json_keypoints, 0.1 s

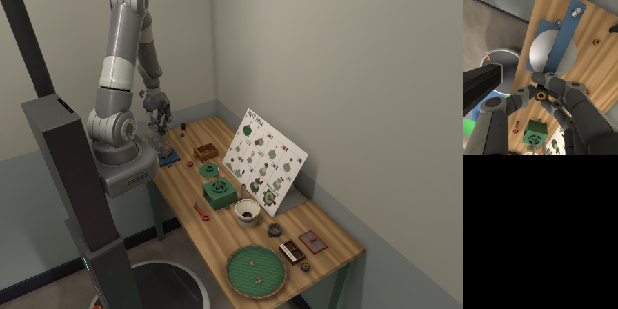R 372 303 1007, 0 -1 -100, 99 13 0, 19, tips 0 -21 173, 30 -8 171, 0 22 179, -30 12 178. Camera -253 -948 1863, 52 61 -60, 76 -65 -1
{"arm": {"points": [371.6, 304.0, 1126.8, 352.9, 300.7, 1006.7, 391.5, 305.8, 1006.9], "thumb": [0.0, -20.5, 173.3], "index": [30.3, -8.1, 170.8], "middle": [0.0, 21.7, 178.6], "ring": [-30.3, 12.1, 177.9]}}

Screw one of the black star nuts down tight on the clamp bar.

{"arm": {"points": [373.3, 303.0, 1126.6, 360.9, 303.0, 1006.7, 385.0, 302.8, 1006.6], "thumb": [0.0, 2.7, 163.0], "index": [30.3, -8.2, 170.8], "middle": [0.0, -1.0, 169.7], "ring": [-30.3, -6.6, 169.8]}}
